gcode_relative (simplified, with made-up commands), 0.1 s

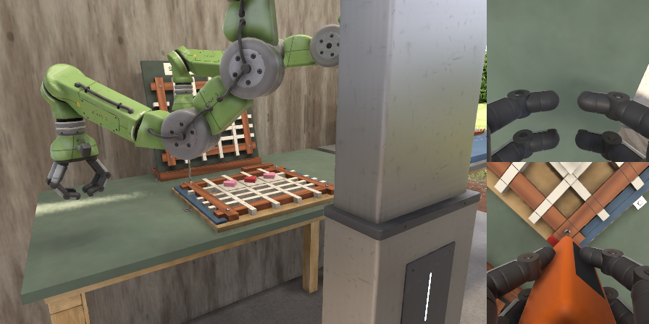R 592 139 1036, 0 0 -100, -72 69 0, 19, tips 19 -18 145, 18 18 145, -18 17 145, -18 -18 145. L 371 485 965, 0 0 -100, -21 98 0, 14, tips 19 15 131, 18 -15 131, -18 -15 131, -18 15 130. Base. Camera -432 502 1210, 85 -48 -24, -50 -87 -3

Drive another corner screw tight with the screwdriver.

T1 G91 G1 X0.0 Y0.1 Z-1.7 A0.0 B0.0 C0.0 S4.2
T2 G91 G1 X0.0 Y0.0 Z0.0 A0.0 B0.0 C0.0 S14.3
